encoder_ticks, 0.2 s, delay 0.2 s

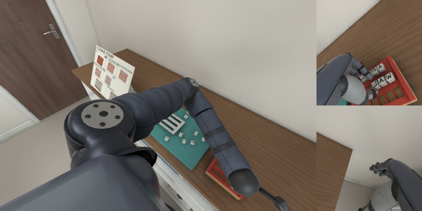R joints 114 52 -75 114 84 -98 61, 486 -199 471, 0 0 -100, 100 0 0, 96, tips 15 -12 123, 21 106 124, 4 106 125, -13 107 122, -28 104 102. L joints 72 21 -108 115 30 -95 121, 444 50 60, 2 1 -100, -95 -32 -2, 11, tips 15 -29 124, 15 -65 126, 7 -44 64, -10 -41 57, -22 -41 52. Torso joints 820. Base. Head 59 47. Camera 92 68 651, 35 58 -73, 85 -52 0
3341,2635,1196,3341,3006,939,2737,96,15,-12,123,21,106,124,4,106,125,-13,107,122,-28,104,102,2868,2290,817,3353,2393,967,3423,11,15,-29,124,15,-65,126,7,-44,64,-10,-41,57,-22,-41,52,820,0,0,2048,2716,2584

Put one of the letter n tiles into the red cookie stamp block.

3341,2634,1196,3341,3006,938,2739,96,15,-12,123,21,106,124,4,106,125,-13,107,122,-28,104,102,2878,2361,828,3421,2413,938,3448,9,15,-28,124,16,-64,126,6,-42,71,-9,-39,64,-21,-40,58,821,0,0,2048,2715,2584
